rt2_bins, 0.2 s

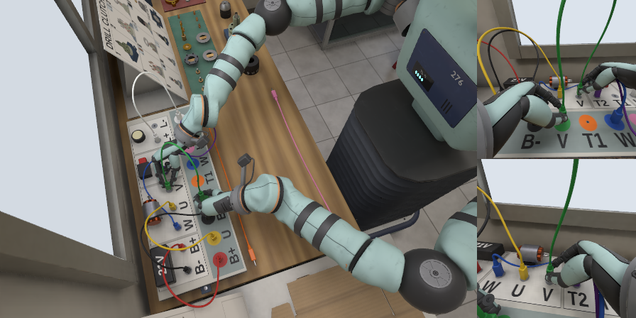R 752 -39 62, 22 64 -74, 97 -25 8, 0, tips 13 30 105, 17 48 107, 6 38 53. L 677 23 63, 27 -64 -72, -94 -35 -3, 0, tips 13 -31 105, 17 -49 106, 6 -38 53. Base. Camera 649 290 746, -11 -44 -89, -95 30 -3

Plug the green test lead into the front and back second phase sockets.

0 128 129 124 128 128 128 255 131 142 116 131 114 114 128 128 128 127 127 124 128 128 128 255 131 113 116 131 142 115 128 128 128 128 128 128
